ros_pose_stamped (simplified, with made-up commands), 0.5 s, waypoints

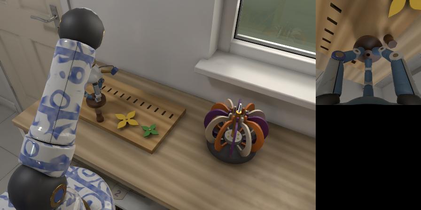R 500 264 93, 2 0 -100, -100 -6 -2, 19, tips 0 -18 146, 15 9 146, -15 9 146. Base. Camera -85 -388 816, 62 39 -68, 52 -86 -2
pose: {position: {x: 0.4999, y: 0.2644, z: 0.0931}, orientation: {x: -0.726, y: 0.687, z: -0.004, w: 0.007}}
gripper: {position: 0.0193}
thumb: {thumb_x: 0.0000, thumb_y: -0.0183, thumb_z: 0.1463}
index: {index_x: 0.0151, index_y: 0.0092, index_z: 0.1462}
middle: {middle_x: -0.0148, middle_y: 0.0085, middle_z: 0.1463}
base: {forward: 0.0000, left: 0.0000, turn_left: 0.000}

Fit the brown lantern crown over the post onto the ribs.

pose: {position: {x: 0.5413, y: 0.0781, z: 0.1518}, orientation: {x: -0.592, y: 0.806, z: 0.000, w: 0.003}}
gripper: {position: 0.0046}
thumb: {thumb_x: 0.0000, thumb_y: -0.0028, thumb_z: 0.1390}
index: {index_x: -0.0044, index_y: -0.0025, index_z: 0.1349}
middle: {middle_x: 0.0050, middle_y: -0.0023, middle_z: 0.1343}
base: {forward: -0.0001, left: 0.0002, turn_left: 0.000}
